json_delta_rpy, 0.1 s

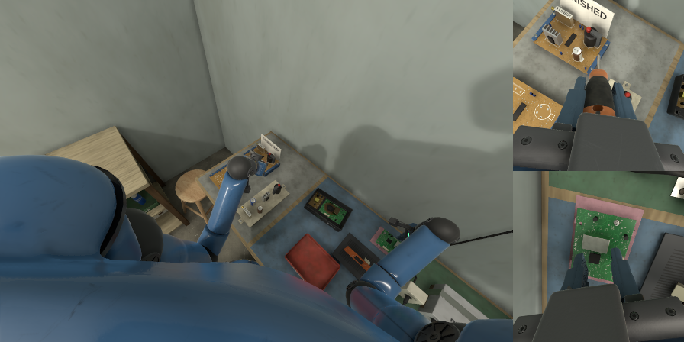R 422 -501 871, 7 -14 -99, -98 17 -9, 32. L 525 137 1027, 67 -12 -73, -17 -99 0, 33. Base. Camera 98 21 1622, 54 17 -83, 30 -95 0

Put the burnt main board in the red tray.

{"right": {"position": {"x": 11.5, "y": 15.3, "z": 4.5}, "rotation": {"roll": -3.3, "pitch": -0.7, "yaw": 8.3}}, "left": {"grip": 0.24}}
